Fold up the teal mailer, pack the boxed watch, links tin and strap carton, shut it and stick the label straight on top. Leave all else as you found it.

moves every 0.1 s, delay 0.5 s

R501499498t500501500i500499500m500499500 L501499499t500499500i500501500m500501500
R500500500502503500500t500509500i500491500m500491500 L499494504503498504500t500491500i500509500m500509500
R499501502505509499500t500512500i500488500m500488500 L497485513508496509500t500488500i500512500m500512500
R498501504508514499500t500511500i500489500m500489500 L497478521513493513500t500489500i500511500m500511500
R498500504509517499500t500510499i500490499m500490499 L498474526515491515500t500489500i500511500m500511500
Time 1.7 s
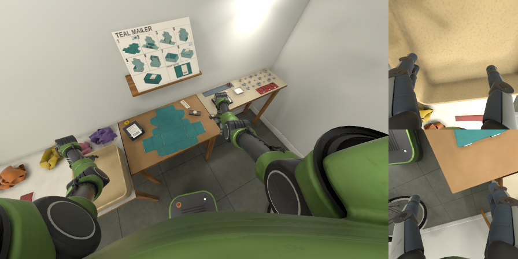C559 R548712389500600500481500598126t500425646i512574647m488574647e550626325 L336712306500600500519500402126t500575645i512426647m488426647e399636271

R498500503509518499500t500511500i500489500m500489500 L503476528516489515500t500489500i500511500m500511500
R497499503508518499500t500511500i500489500m500489500 L507478529516487513500t500489500i500511500m500511500
R497499502508518500500t500512500i500488500m500488500 L512481529516485511500t500489500i500511500m500511500
R497498501507518501500t500511500i500489500m500489500 L515483530516484508500t500489500i500511500m500511500
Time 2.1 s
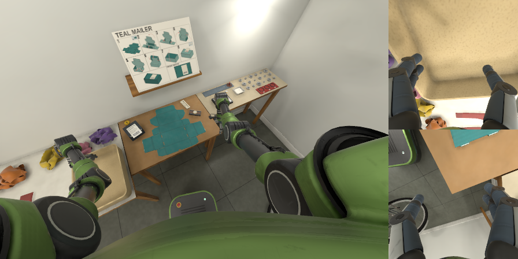C559 R548713389501600503487497599112t500435646i512563647m488563647e550627324 L335710309494600505522506403112t500565646i512436647m488436647e401637270

R497497499507518501500t500511500i500489500m500489500 L519486529516483506500t500489500i500511500m500511500
R497496498506519501500t500511500i500488500m500488500 L522488527516482504500t500489500i500511500m500511500
R496495496506519501500t500512500i500488500m500488500 L525490525516481502500t500489500i500512500m500512500
R496494495505519502500t500512500i500488500m500488500 L527491524515481500500t500488500i500512500m500512500
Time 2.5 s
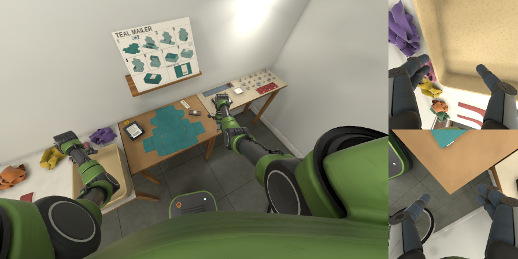C559 R547713391504599513507487599086t500448646i512551647m488551647e550632319 L335702319476595521532528409087t500553646i512449647m488449647e408643267

R496494493505519503500t500502500i500499500m500499500 L530492522514481498500i500508500m500508500
R496493493504519503500t500510498i500492499m500492499 L532493520513480496500t500491498i500507499m500507499
R495493491503519503500t500505500i500495500m500495500 L534494518512480494500t500496500i500504500m500504500
R495491490503519504500t500509498i500493499m500493499 L535494516512480493500t500492498i500506499m500506499
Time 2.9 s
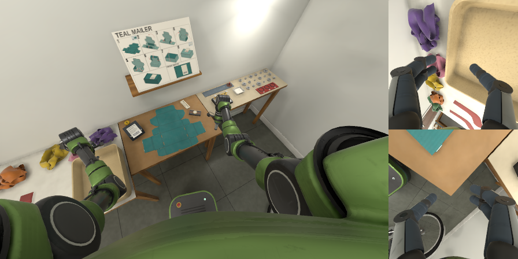C559 R545712392507598520532479593055t500463646i512535647m488535647e551638311 L342697331462587532548548427057t500538646i512463647m488463647e416647264

R494490489502519504500t500519494i500485496m500485496 L537494514511480492500t500484495i500513497m500513497
R494490487502519505500t500505499i500496499m500496499 L539495512510480490500t500496499i500504499m500504499
R493489486501519505500t500495502i500502501m500502501 L541495510509480489500t500505502i500498501m500498501
R492489484501519506500 L543495508508481487500
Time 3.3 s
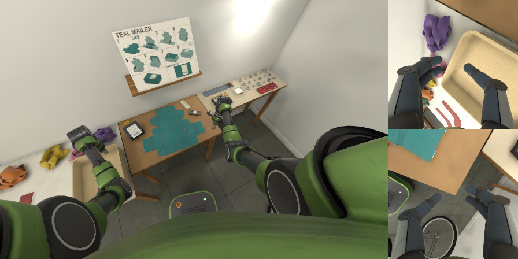C559 R543710390509597523552476582038t500473645i512528647m488528647e551642305 L353695338457583536565556448037t500527645i512473647m488473647e421649262

R491488483500518507500 L544495506506481486500
R490487482499518507500 L546495504505481485500
R490485481498518508500i500501500m500501500 L547494502504482484500
R489485479498518508500 L549494500503483483500
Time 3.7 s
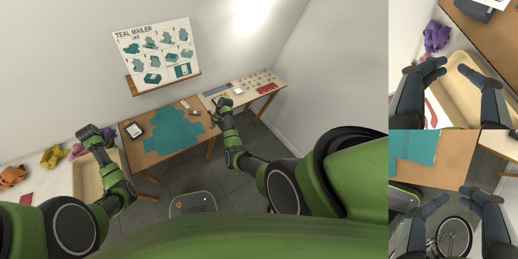C559 R541707386510597523568477569019t500483643i512519645m488519645e552645300 L364693343457583536578554470021t500518643i512480645m488480645e425651260

R489484477497517508500 L551493498502484482500
R488483476497517509500 L552493496500484481500
R487482475496517509500 L553492494499485481500
R486481474495517510500 L554491492498486480500
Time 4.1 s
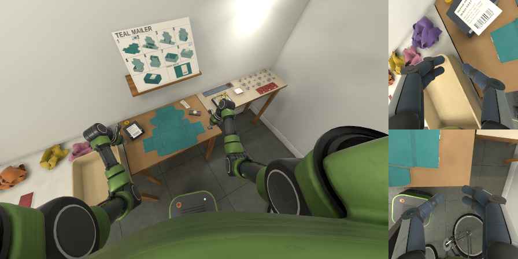C559 R538703381507598521583483552033t500474645i512524647m488524647e552649293 L379692345463587532591542493033t500526646i512476647m488476647e430652258

R485479473494516510500 L555489490497487480500
R485478471494515511500 L555488489496487479500
R484477469493514511500 L556487486494488479500
R484475467492514512500 L556485484493489479500
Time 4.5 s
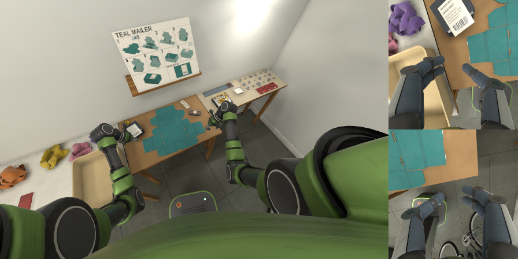C559 R534697373501599516594493534033t500474645i512525647m488525647e552652285 L396690345475593528597522512033t500526646i512476647m488476647e434654254

R483473466492513512500 L556483482492491479500
R483472465491513512500 L555481481491492479500
R486477472493510510500 L543484483492494483500
R492486483 L526490489
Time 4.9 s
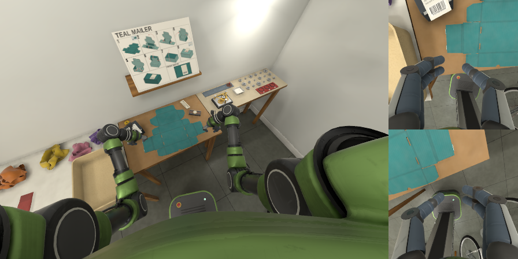C559 R528689363491599510599508514033t500474645i512525647m488525646e553654275 L418686341497598521596497529033t500526646i512476647m488476647e438655249

R497495493498502503500 L510496495498499495500
R499499498
hold
hold
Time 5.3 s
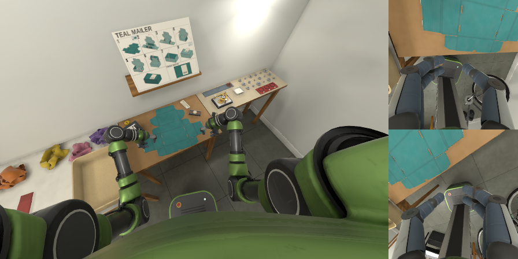C559 R522680352478598503598522497033t500474645i512525646m488525646e553656267 L437680335518598512589479540033t500526646i512476647m488476647e441656245

hold
hold
R501499498 L500499498
R501499498 L500499498
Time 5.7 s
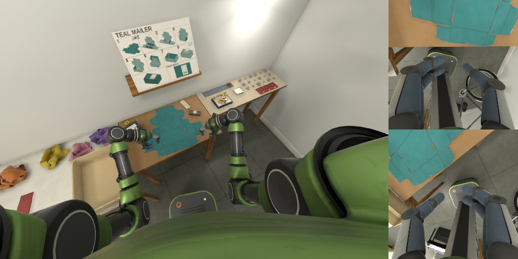C559 R521679350476597501597524495033t500474645i512525647m488525646e553656266 L440679334522597510588476541033t500526646i512476647m488476647e441656245

hold
hold
L500500499
R500504499e500505501 L500504499e500505500
R500511499e500512501 L500511499e500512500
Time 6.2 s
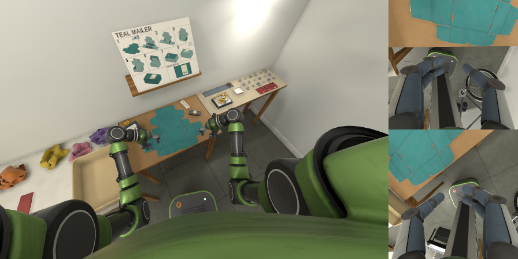C559 R521679350476597501597524495033t500474645i512525646m488525646e553656266 L439679334522597510588476541033t500526646i512476647m488476647e441656245

R500520499e500520500 L500520498e500520500
R500528499e500525499 L500528499e500525499
R500531499e500527499 L500531499e501527499
R500530499e500527499 L500530499e500527499
R500527499e500526500 L500527499e500526500
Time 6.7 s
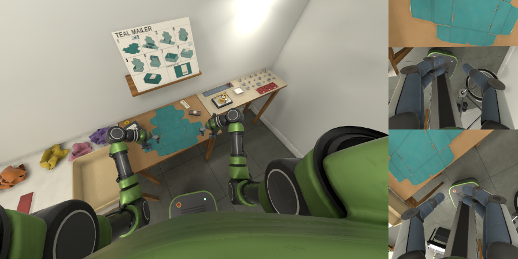C559 R521679350476597501597524495033t500474645i512525646m488525646e553656266 L439679334522597510588476541033t500526646i512476647m488476647e441656244

R500525499e500526501 L500525499e500526500
R501526498e500526500 L500526499e500526500
R501525499e500526501 L500525499e500526501
R501524499e500526501 L501524499e500526501
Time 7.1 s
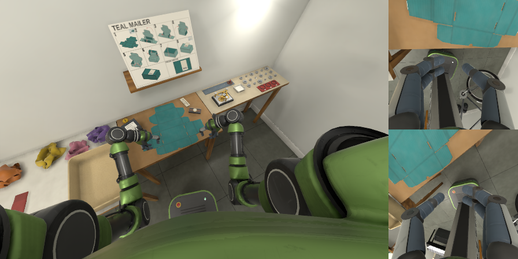C559 R521680350476597501597524495033t500474645i512525646m488525646e553655266 L439681334522597510588476541033t500526646i512476647m488476647e441655244

R500522499e500526502 L501522499e500526501
R500517499e500524503 L500517499e499524502
L500509499
hold
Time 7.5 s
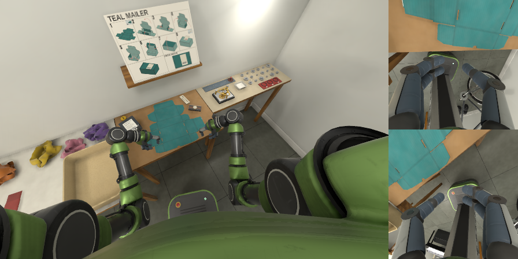C559 R521681350476597501597524495033t500474645i512525647m488525646e553656266 L439681334522597510588476541033t500526646i512476647m488476647e441656244

hold
hold
B501499502
B508493512
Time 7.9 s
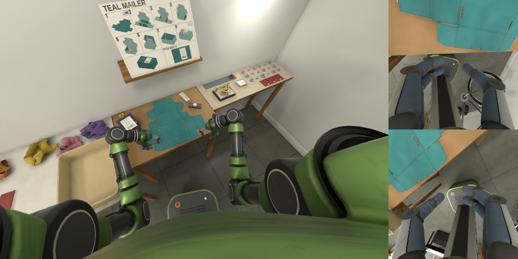C559 R521679350476597501597524495033t500474645i512525647m488525646e553656266 L439679334522597510588476541033t500526646i512476647m488476647e441656244

B520483528
B532474543
B538469551
B537470550
B529476540
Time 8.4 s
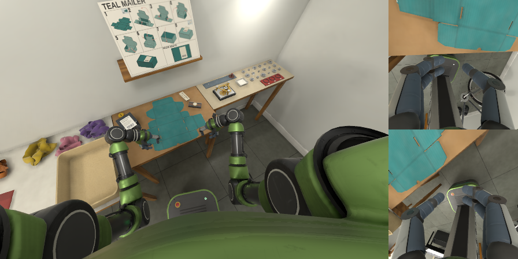C559 R521679350476597501597524495033t500474645i512525646m488525646e553656268 L440679334522597510588476541033t500526646i512476647m488476647e442656245

B516486523
hold
hold
hold
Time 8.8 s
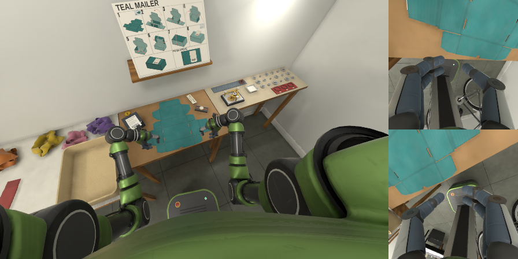C559 R521679351476597502597524495033t500474645i512525646m488525646e553656268 L440679335522597510588476541033t500526646i512476647m488476647e442656246

hold
hold
hold
hold
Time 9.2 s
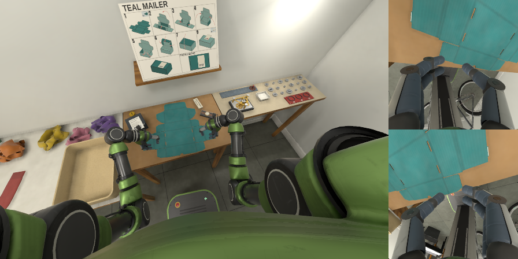C559 R520679348476597501597524495033t500474645i512525647m488525646e552656263 L439679332522597510588476541033t500526646i512476647m488476647e440656241

hold
hold
hold
L500500500
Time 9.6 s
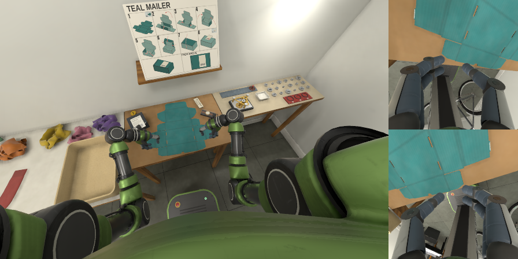C559 R521679350476597501597524495033t500474645i512525647m488525646e553656267 L440679334522597510588476541033t500526646i512476647m488476647e441656245

hold
R500502500 L500502500
R499515500 L499516501
R498531501 L498531502
